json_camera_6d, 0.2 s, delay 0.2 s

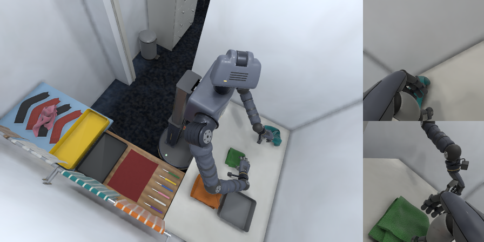R 443 321 1260, 3 3 100, 40 -92 1, 57, tips 15 11 125, 21 83 125, 4 82 125, -13 80 122, -28 83 109. L 681 158 1325, 13 42 90, -97 -14 21, 28, tips 15 -25 125, 21 -69 125, 4 -68 125, -12 -68 122, -27 -71 109. Base. Camera 2085, 12 -37 -92
{"right": {"position": [0.443, 0.321, 1.260], "rotation": [-0.916, -0.399, 0.040, 0.400, -0.916, 0.013], "gripper": 0.057, "thumb": [0.015, 0.011, 0.125], "index": [0.021, 0.083, 0.125], "middle": [0.004, 0.082, 0.125], "ring": [-0.013, 0.080, 0.122], "little": [-0.028, 0.083, 0.109]}, "left": {"position": [0.681, 0.158, 1.325], "rotation": [-0.215, 0.895, -0.392, -0.967, -0.140, 0.211], "gripper": 0.028, "thumb": [0.015, -0.025, 0.125], "index": [0.021, -0.069, 0.125], "middle": [0.004, -0.068, 0.125], "ring": [-0.012, -0.068, 0.122], "little": [-0.027, -0.071, 0.109]}, "base": [0.000, 0.000, 0.000]}

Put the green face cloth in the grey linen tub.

{"right": {"position": [0.437, 0.330, 1.245], "rotation": [-0.916, -0.399, 0.040, 0.400, -0.917, 0.013], "gripper": 0.055, "thumb": [0.015, 0.011, 0.125], "index": [0.021, 0.082, 0.126], "middle": [0.004, 0.083, 0.125], "ring": [-0.012, 0.082, 0.121], "little": [-0.028, 0.085, 0.109]}, "left": {"position": [0.680, 0.158, 1.325], "rotation": [-0.215, 0.895, -0.392, -0.967, -0.140, 0.211], "gripper": 0.028, "thumb": [0.015, -0.025, 0.124], "index": [0.021, -0.068, 0.125], "middle": [0.004, -0.068, 0.125], "ring": [-0.013, -0.068, 0.122], "little": [-0.028, -0.070, 0.109]}, "base": [0.000, 0.000, 0.000]}
